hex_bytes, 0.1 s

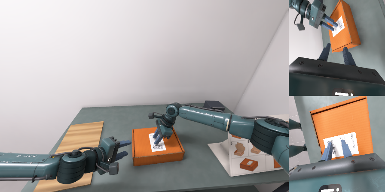R 63 496 388, -37 93 -5, -12 1 99, 29. L -78 427 289, 58 53 62, -30 85 -44, 40. Base. Head 1 30. Camera 606, 0 50 87, 100 0 0

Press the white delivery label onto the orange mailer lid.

8017F57FF800800800BC1800800800800800800A21800800800800800
